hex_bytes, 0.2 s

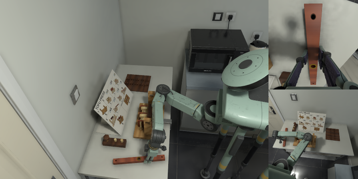R 5 1202 629, -26 97 -1, 5 0 -100, 29. Base. Camera 1227, -5 69 72, 100 7 0

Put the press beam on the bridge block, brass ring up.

7E27F779D800800800D72800800800
